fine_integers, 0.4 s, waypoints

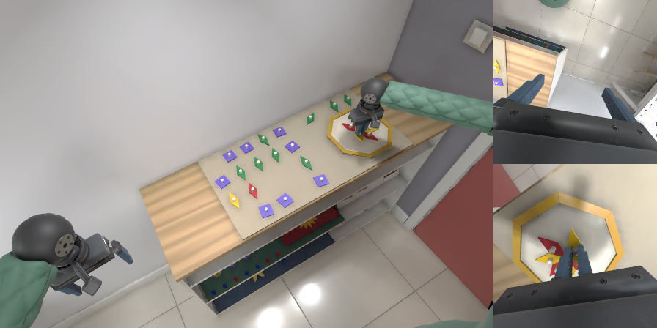R 706 -556 68, 0 0 -100, 32 95 0, 11. L 626 395 324, 0 0 -100, 0 100 0, 110. Base. Camera 264 186 990, 51 -26 -82, -55 -83 -8
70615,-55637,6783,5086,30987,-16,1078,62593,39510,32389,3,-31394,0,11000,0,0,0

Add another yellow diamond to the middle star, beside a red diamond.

69070,-57313,6098,5947,30872,-2,0,62629,39496,32379,3,-31393,-8,11000,3,1,1
